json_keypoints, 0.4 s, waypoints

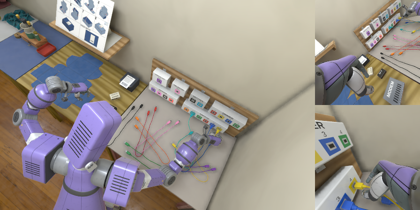R 563 -671 88, 75 -23 -62, -30 -95 -1, 12, tips 15 28 124, 15 66 125, 7 42 72, -10 40 66. L 459 219 263, 0 -1 -100, -82 57 0, 15, tips 15 -25 124, 15 -68 125, 6 -43 75, -10 -40 67. Base. Camera -33 -281 1251, 51 5 -86, 27 -96 10
{"right": {"points": [472.5, -643.4, 161.8, 567.6, -656.3, 88.0, 558.2, -686.3, 87.8], "thumb": [14.8, 27.8, 124.0], "index": [14.9, 66.4, 125.1], "middle": [6.8, 42.2, 72.4], "ring": [-9.9, 40.3, 65.6]}, "left": {"points": [458.4, 220.2, 383.3, 444.1, 229.5, 263.2, 473.1, 209.2, 263.3], "thumb": [15.0, -25.3, 124.4], "index": [15.1, -68.0, 125.3], "middle": [6.2, -43.3, 74.6], "ring": [-10.0, -40.1, 66.5]}, "base": [0.0, 0.0, 0.000]}

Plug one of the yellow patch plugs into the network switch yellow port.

{"right": {"points": [473.4, -641.4, 164.7, 568.2, -655.1, 90.8, 559.2, -683.6, 90.7], "thumb": [14.8, 29.8, 124.0], "index": [14.9, 64.4, 125.1], "middle": [5.8, 43.3, 74.1], "ring": [-9.9, 40.0, 65.7]}, "left": {"points": [458.4, 220.2, 383.3, 443.9, 229.6, 263.2, 473.2, 209.2, 263.4], "thumb": [15.2, -24.6, 124.7], "index": [15.6, -68.3, 125.8], "middle": [6.1, -43.1, 74.5], "ring": [-10.0, -40.0, 66.6]}}
